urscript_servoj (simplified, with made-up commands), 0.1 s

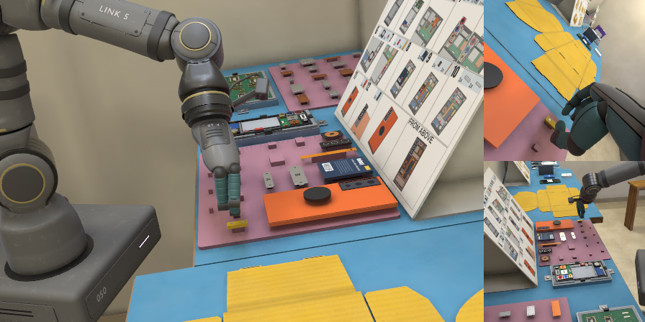R joints -39 0 -37 112 -42 61 90, 446 -86 36, 1 -2 -100, 36 -93 2, 5, tips 14 27 90, 15 52 92, 5 37 62. Torso joints 368. Base. Camera 667 -633 352, -32 86 -39, 95 28 -14
servoj([-0.6790, 0.0075, -0.6474, 1.9623, -0.7310, 1.0572, 1.5739])
rq_move(241)
set_thumb([0.014, 0.027, 0.090])
set_index([0.015, 0.052, 0.092])
set_middle([0.005, 0.037, 0.062])
set_torso([0.368])
set_base([0.000, 0.000, 0.0000])

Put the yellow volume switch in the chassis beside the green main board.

servoj([-0.6772, 0.0152, -0.6479, 1.9560, -0.7266, 1.0624, 1.5794])
set_middle([0.005, 0.037, 0.063])
set_base([0.000, 0.000, -0.0001])
